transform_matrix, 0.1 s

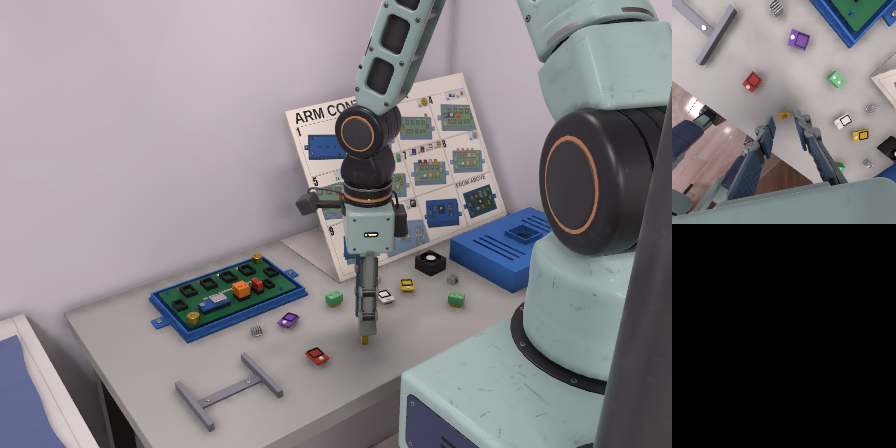R 412 -53 53, 1 0 -100, 84 -54 1, 34. Base. Camera -210 448 598, 72 -52 -45, -59 -81 -1
matrix: 0.541 0.841 0.012 0.412 0.841 -0.541 -0.002 -0.053 0.004 0.011 -1.000 0.053; gripper: 0.034
base: 0.000 0.000 0.000

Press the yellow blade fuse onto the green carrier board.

matrix: 0.540 0.842 0.011 0.415 0.842 -0.540 -0.002 -0.052 0.004 0.010 -1.000 0.038
